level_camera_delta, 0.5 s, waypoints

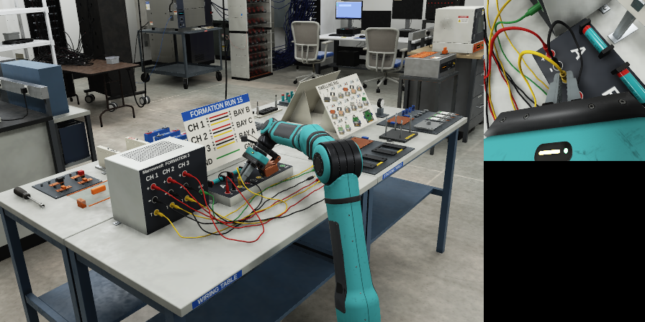R -34 721 1734, -60 75 -29, -44 0 90, 11. Camera 795, -2 35 94, 100 5 0

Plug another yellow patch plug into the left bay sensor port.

R499514500500500499489
